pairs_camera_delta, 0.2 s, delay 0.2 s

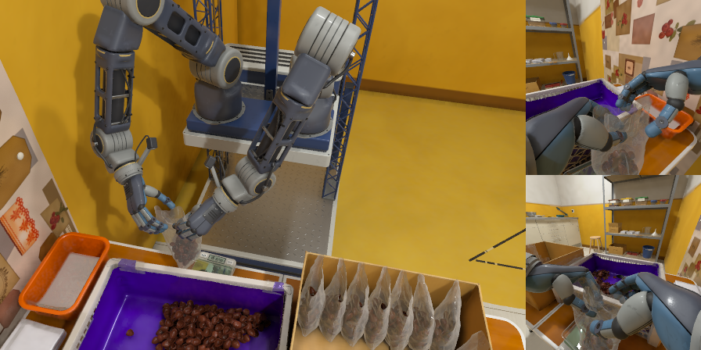R -223 94 957, 72 57 40, -14 69 -71, 50, tips 13 8 104, 17 71 105, 3 71 105, -11 71 102. L -194 117 968, -72 30 62, 32 -65 69, 0, tips 12 -32 104, 18 -45 105, 4 -45 105, -10 -40 102. Camera 964, 2 -72 -69

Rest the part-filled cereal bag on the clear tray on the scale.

R: position x=-31 y=-28 z=-17 rotation rx=+0.0 ry=+0.9 rz=+0.9 thumb thumb_x=+0 thumb_y=+0 thumb_z=+0 index index_x=+0 index_y=+0 index_z=+0 middle middle_x=+0 middle_y=+0 middle_z=+0 ring ring_x=+0 ring_y=+0 ring_z=+0 | L: position x=+10 y=+3 z=-2 rotation rx=+0.2 ry=-4.0 rz=-3.8 grip=-1 thumb thumb_x=+0 thumb_y=-3 thumb_z=-1 index index_x=+0 index_y=+1 index_z=-1 middle middle_x=+0 middle_y=+2 middle_z=-1 ring ring_x=+0 ring_y=+1 ring_z=+0
